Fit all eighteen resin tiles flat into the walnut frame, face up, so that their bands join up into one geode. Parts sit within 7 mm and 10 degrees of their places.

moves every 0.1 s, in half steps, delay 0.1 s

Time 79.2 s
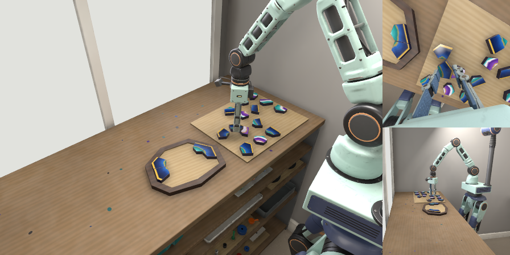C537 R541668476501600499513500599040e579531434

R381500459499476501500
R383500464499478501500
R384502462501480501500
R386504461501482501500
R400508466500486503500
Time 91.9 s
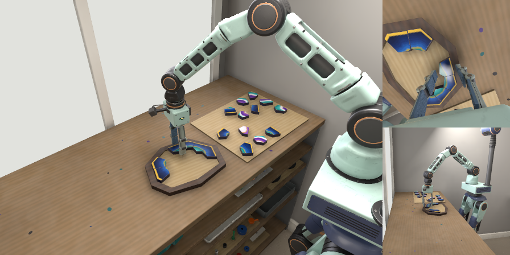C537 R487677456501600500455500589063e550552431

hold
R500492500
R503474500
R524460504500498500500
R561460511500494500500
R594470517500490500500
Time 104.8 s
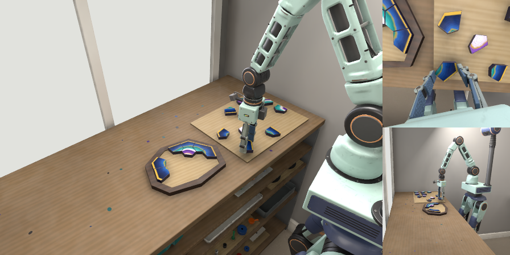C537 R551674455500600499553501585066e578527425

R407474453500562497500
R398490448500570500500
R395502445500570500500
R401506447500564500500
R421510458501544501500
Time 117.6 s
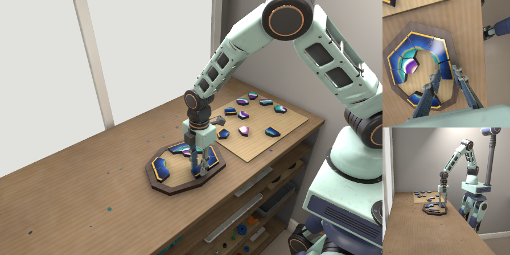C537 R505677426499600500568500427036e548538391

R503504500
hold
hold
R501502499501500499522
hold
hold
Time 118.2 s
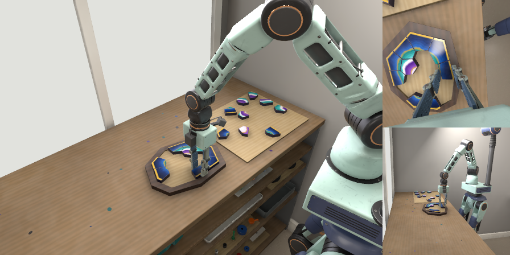C537 R506678426499600500568501427036e548538392

hold
hold
hold
R499490501
R500470503
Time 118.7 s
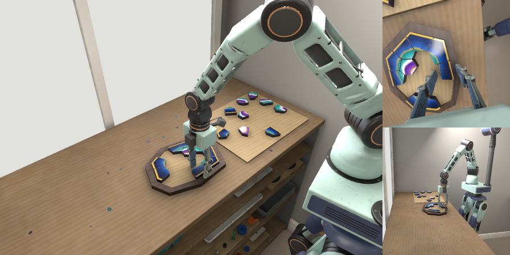C537 R506678426500600500568500427058e548538391

R510458521500496500500
R530458559500490500500e526478525
R544470594497484500500e523484549
R551484609497480500500e517494566
R554496615500478500500
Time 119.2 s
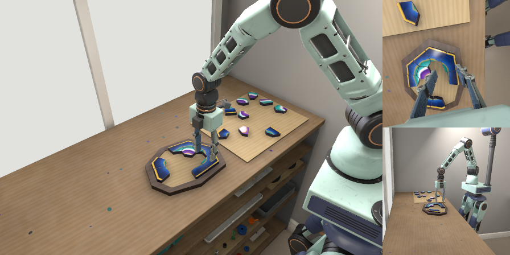C537 R513669440499600499575500433058e553533396

R555500613500478500500
R555502616500478500500
R553504613500480500500
R548512601501484499500
R536522573501490499500
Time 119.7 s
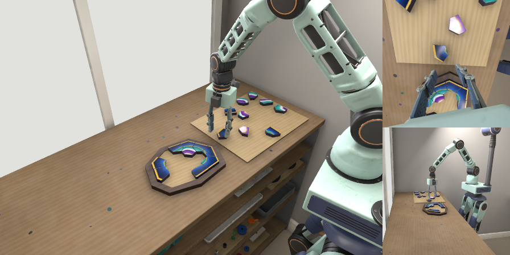C537 R527669471499600499586500449058e557535416

R521524545
R508520521501498501500
R502512504
hold
hold
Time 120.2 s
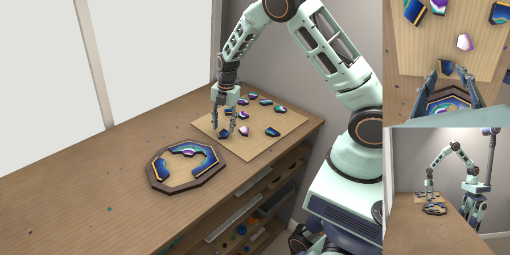C537 R532674479499600499588500453058e558540425

R499500501
hold
hold
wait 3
R500508497
R500516497500502500500
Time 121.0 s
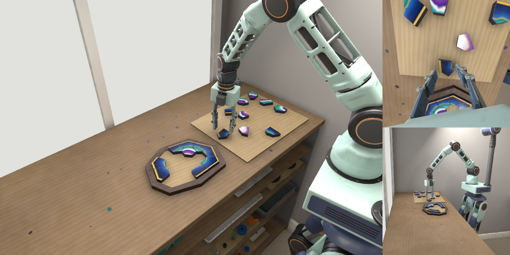C537 R531674479499600499588500452058e557540425

R499520499
R499520499
R500514500
R500510500
hold
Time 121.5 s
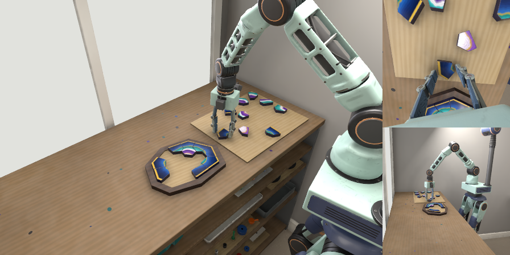C537 R531679479499600499587500452058e556542427

hold
hold
R500500500500500500484
hold
hold
hold
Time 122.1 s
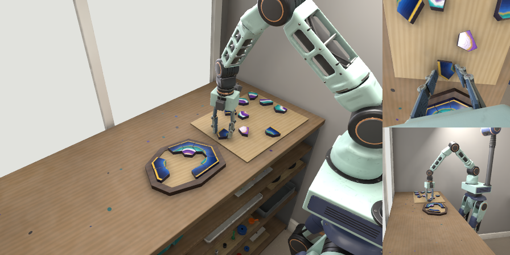C537 R531679479499600499587500452050e556543427

hold
hold
R501496499500500500493
R500478497500498500500
R494458492500492500500
R472452465500472500504
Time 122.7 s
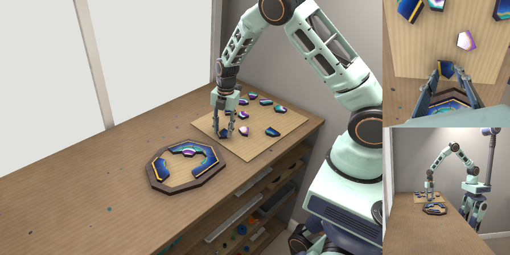C537 R531677479499600499588500452046e556541426

R449460432500450500500
R435476411501432499500
R431490407500422500500
R434498413499420499500
R437502415499420499500
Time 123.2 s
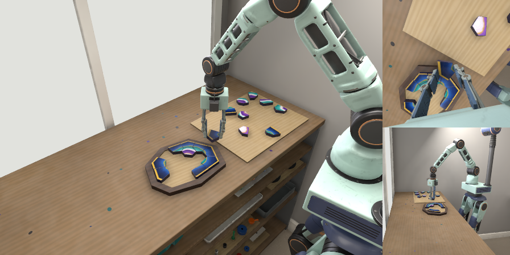C537 R518669461500600500600500499046e558535415

R438502417499420501500
R438500417499420501500
R437498415499422501500
R435500411497422500500
R431502407499424501500
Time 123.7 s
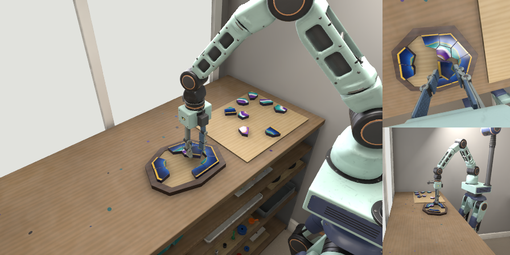C537 R501669438500600500573500568046e554535409

R431504407499430501500
R441510422500450500500
R457516443500472500500
R478516468499488501500
R491512489
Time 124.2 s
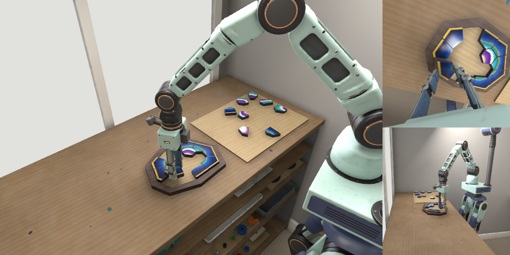C537 R485671416501600500528500596046e547540403

hold
hold
R500500500
hold
hold
hold
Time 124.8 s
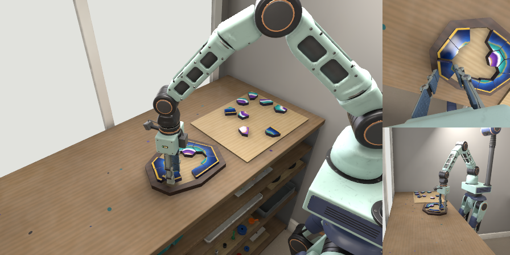C537 R484673415500600499527500596046e546542403

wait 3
R499504501500502500500
R499506501
R500510500
R500510500
R500510500
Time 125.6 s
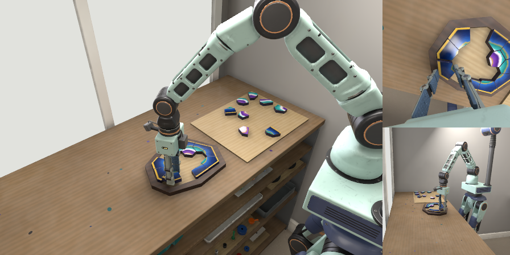C537 R484674415500600499528500596046e545542403

R499510499
R499512499
R497512497
R496510499
R496506499
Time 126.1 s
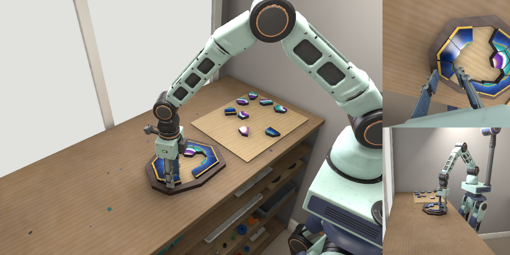C537 R483677414500600499528500596046e544544403

R499504499
hold
hold
hold
R500500500500500500516
hold
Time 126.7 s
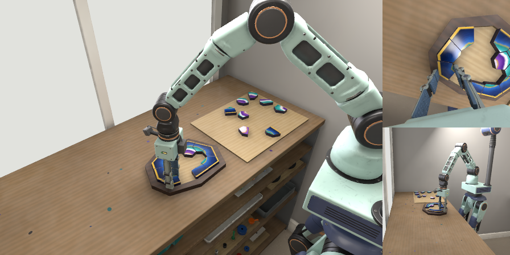C537 R483678414500600500528500596046e543545403

hold
hold
hold
hold
R500490500
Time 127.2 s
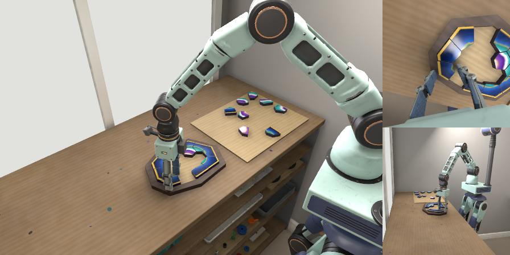C537 R483678414500600500528500596062e543545403

R500472503
R510460521
R531460554500496500500
R549470585500492500500
R559484600499492499500
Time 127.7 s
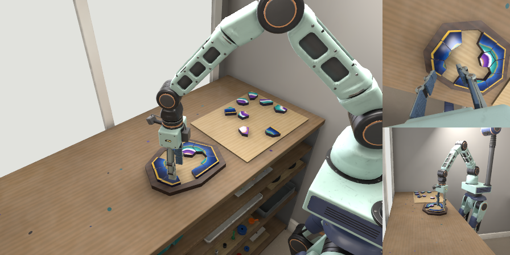C537 R487670422500600500526500597062e548540406

R562496606499490499500
R562500606500488500500
R562500606501488499500
R562500609501488499500
R562502609500486500500
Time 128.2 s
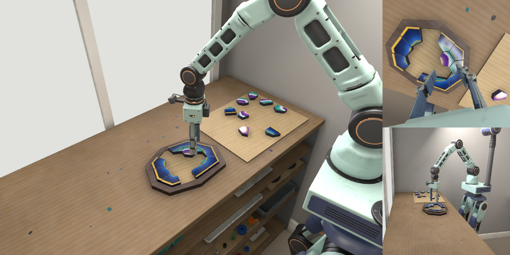C537 R504669451500600500516500599062e558537420

R561500607500486500500
R562500609501488499500
R561500607501488499500
R561500607500486500500
R564500607500486500500
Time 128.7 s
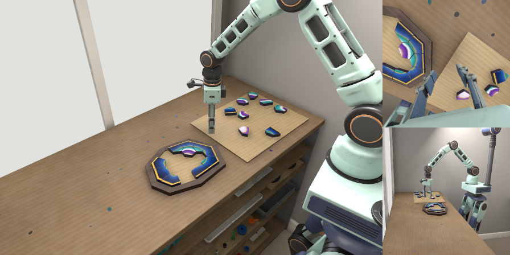C537 R521669480501600499503501600062e568539436

R564500607500488500500
R559500606501490501500
R559502606503490500500
R561506604501490499500
R553514592500492500500
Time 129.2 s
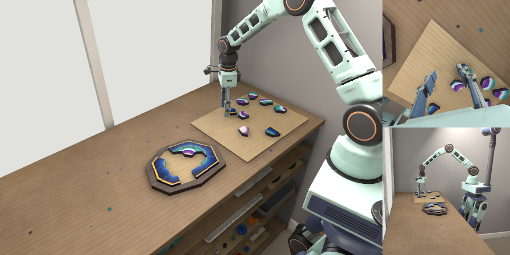C537 R538669510501600499492501600062e578546451

R539522567
R522524540503498500500
R509518517
R502510504
R500506500
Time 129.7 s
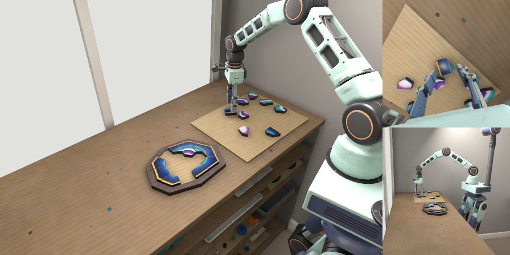C537 R545674523501600499489501599062e582555460

hold
hold
hold
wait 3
R500506500
R500512500500502500500
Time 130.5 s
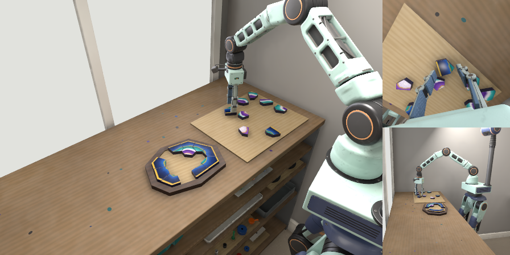C537 R545674523501600500489500599062e582555460

R500516500
R499516499
R499512499
R500508500
hold
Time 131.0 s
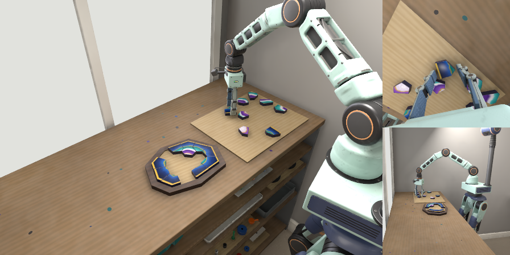C537 R545678522501600500490500599062e581557460

hold
R500500500
hold
R500500500500500500484
hold
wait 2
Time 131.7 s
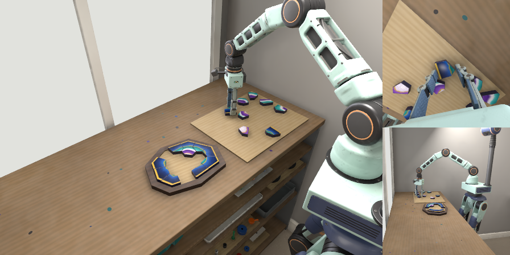C537 R545678523501600500490500599051e581557461

hold
hold
R500498500500500500493
R499480499500500500504
R497460492
R481454460500498500500
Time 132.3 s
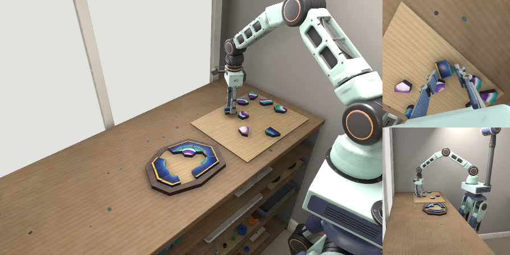C537 R545676522501600500490500599050e581556460

R464460425500494500500
R449476400499492499500
R445490390499490499500
R445498390499490499500
R445498387499490501500
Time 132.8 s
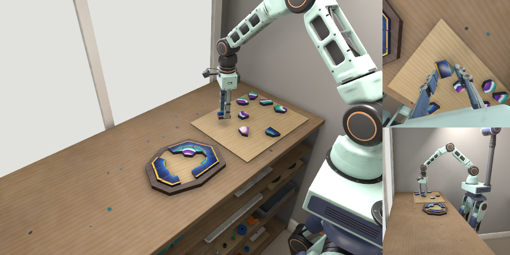C537 R534669499501600500483500599050e578544448

R445500387499490501500
R445500387499488499500
R443500386499488499500
R445500390500488500500
R445500390499488501500
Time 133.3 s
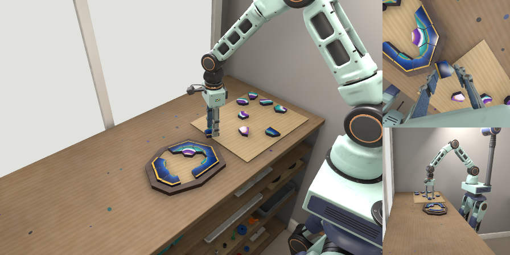C537 R518669469501600501473500596050e570536435

R443498388497488500500
R443500388499490499500
R446500388500492500500
R446502391499492501500
R448504395499492501500e465504450
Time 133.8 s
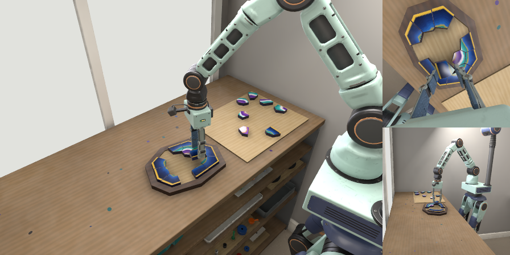C537 R504669438501600500464500593050e561534421

R457510415500494500500
R471516440500496500500
R485516469
R493512490
R499506499
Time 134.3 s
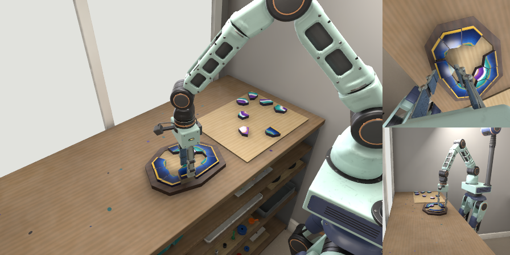C537 R495672421501600500460500592050e554537412

hold
hold
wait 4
R500500500500502500500
R499504499500504500500
R497506500
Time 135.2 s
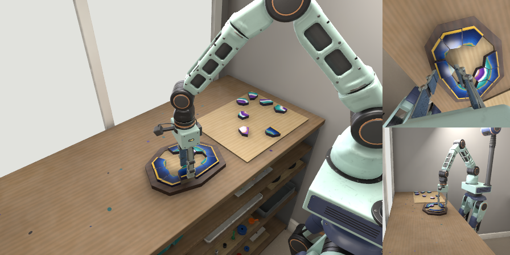C537 R495672421501600500461500592050e553537412

R499508501
R501510501
R500512500
R500512500
R501510499
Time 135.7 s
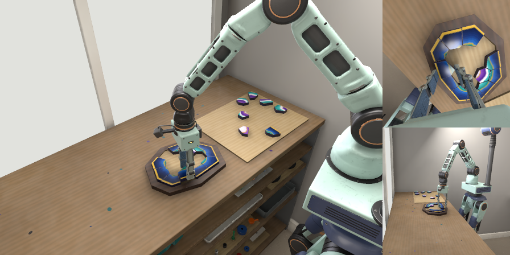C537 R495675421501600500462500593050e552539412

R503510497
R501510496
R500508497
R500504500
R500500500
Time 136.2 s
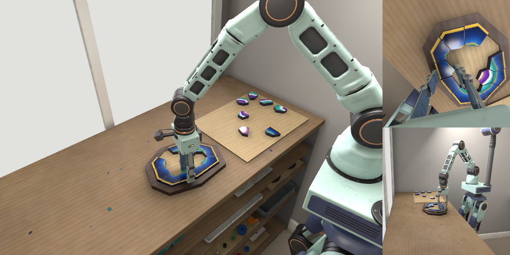C537 R495677421501600500462500592050e550540412

hold
hold
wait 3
R500500500500500500510
R500500500500500500507
hold
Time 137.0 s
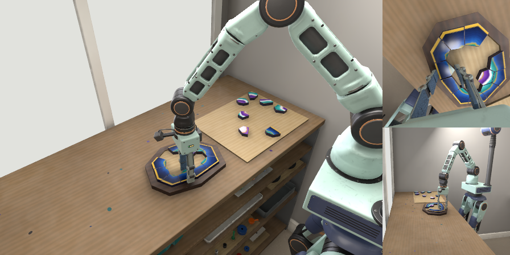C537 R495677421501600500462500593057e550540412

hold
R500498500
R501482501500502500500
R506464506
R530458523500512500500
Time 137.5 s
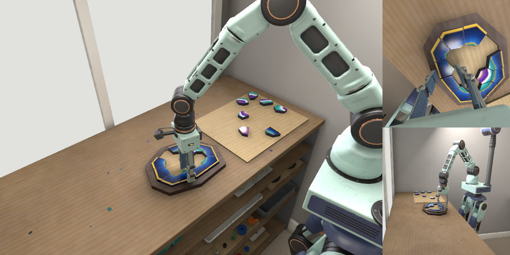C537 R495675421501600500463500593058e551539412

R562464542500522500500
R587476560500532500500
R597490567500538500500
R598498568499544499500
R598500568499546499500
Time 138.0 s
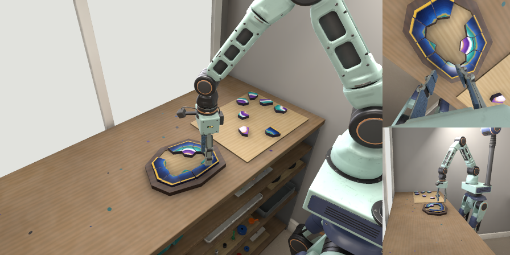C537 R515668435500600500488500599058e564530415

R599500569500548500500
R599500569501550499500
R598500571500552497500
R597500570500552497500
R598500568501550499500
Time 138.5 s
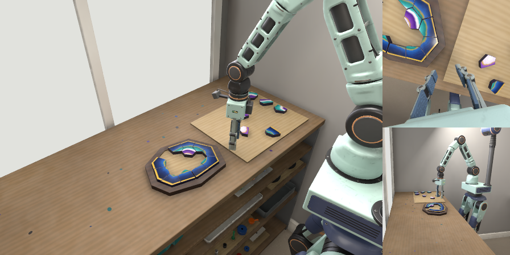C537 R542668454500600499535501594058e576525421

R599500569501550499500
R598500568500546500500
R597500570500544500500
R595504568501538499500
R589510563501532499500
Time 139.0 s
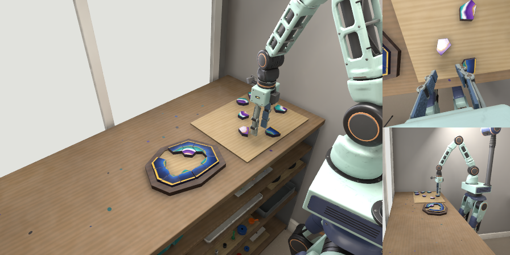C537 R568668473499600499572501570058e587525428

R571518550501524499500
R548522534501514499500
R523522516
R506516506
hold
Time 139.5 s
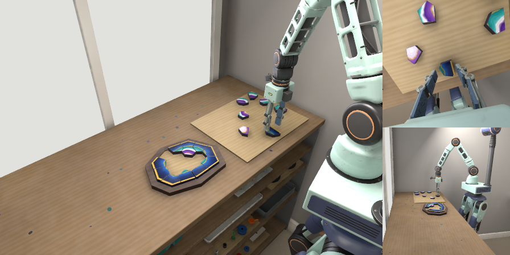C537 R582673483500600499581500558058e592528437

hold
hold
R500500500
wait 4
R500508500
R500516500
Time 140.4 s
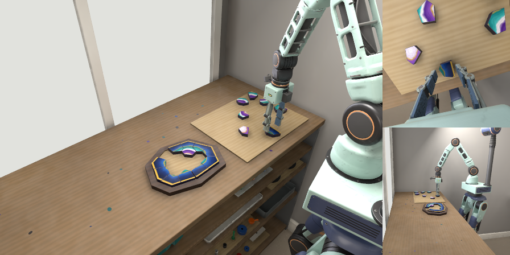C537 R582674483500600500581500558058e591529438

R500520500500502500500
R500520500
R500516500
R500510500
R500504500
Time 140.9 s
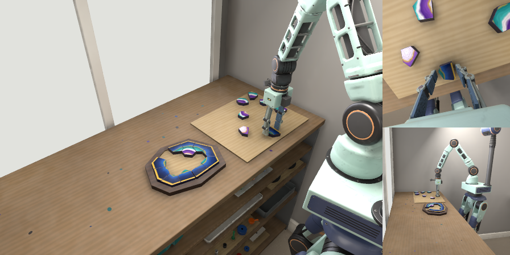C537 R582679483500600500582500558058e590531441

hold
R500500500
hold
R500500500500500500483
hold
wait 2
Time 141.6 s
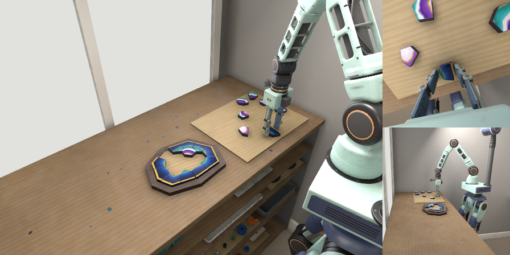C537 R582679483500600500582500558046e590532441

hold
R500500500500500500493
R500496500500500500504
R500480500500498500500
R491462497500494500500
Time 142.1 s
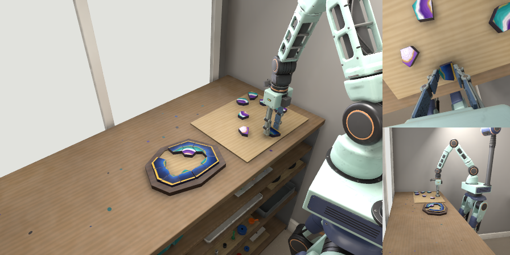C537 R582679483500600500582500558045e590532441

R459454486500480500500
R423456474499464499500
R399474465499452499500
R384490462500442500500
R383498461500434500500
